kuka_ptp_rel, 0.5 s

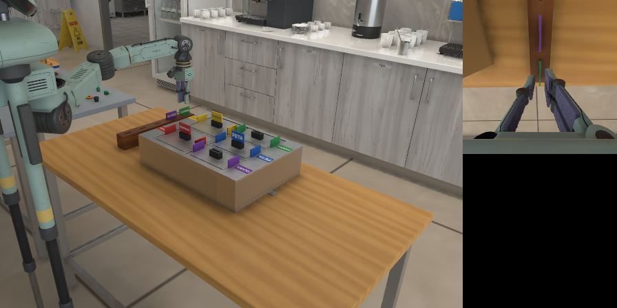R joints -36 102 92 52 -101 -96 -16, 884 109 136, 0 0 -100, 2 100 0, 18. Torso joints 603. Base. Camera -286 -1261 750, 66 61 -44, 68 -73 2

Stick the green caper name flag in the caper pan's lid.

PTP_REL {A1 -0.06, A2 -0.72, A3 0.12, A4 0.21, A5 0.49, A6 0.54, A7 -0.07}
